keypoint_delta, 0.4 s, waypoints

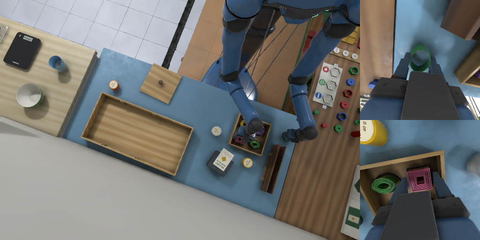R 378 1331 84, -9 97 -25, -94 0 35, 64. L 679 1342 99, 0 100 0, -96 0 27, 49. Base. Camera 1371, 0 99 15, 100 0 0

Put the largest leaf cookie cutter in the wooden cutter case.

R479460514496502500499501507 L479449501506501475490501498 B500500500
